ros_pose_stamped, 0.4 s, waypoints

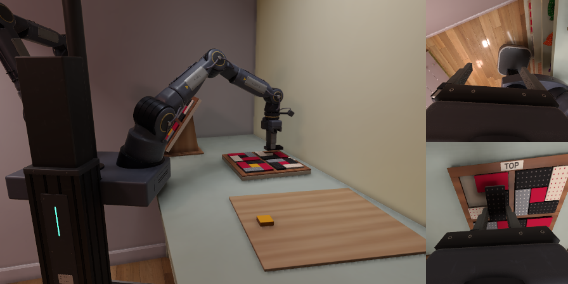R 432 -617 84, 0 0 -100, -93 -36 0, 38. L 341 286 314, 0 0 -100, 0 -100 0, 110. Base. Camera -914 -536 436, 96 13 -25, 13 -99 -1
right_pose: {position: {x: 0.4317, y: -0.6170, z: 0.0843}, orientation: {x: -0.825, y: 0.565, z: 0.000, w: 0.002}}
right_gripper: {position: 0.0383}
left_pose: {position: {x: 0.3411, y: 0.2861, z: 0.3137}, orientation: {x: -1.000, y: 0.000, z: 0.001, w: 0.000}}
left_gripper: {position: 0.1100}
base: {forward: 0.0000, left: 0.0000, turn_left: 0.000}

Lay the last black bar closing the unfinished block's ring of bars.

right_pose: {position: {x: 0.4984, y: -0.6118, z: 0.0661}, orientation: {x: -0.827, y: 0.562, z: 0.000, w: 0.002}}
right_gripper: {position: 0.0323}
left_pose: {position: {x: 0.3410, y: 0.2860, z: 0.3136}, orientation: {x: -1.000, y: 0.000, z: 0.000, w: 0.000}}
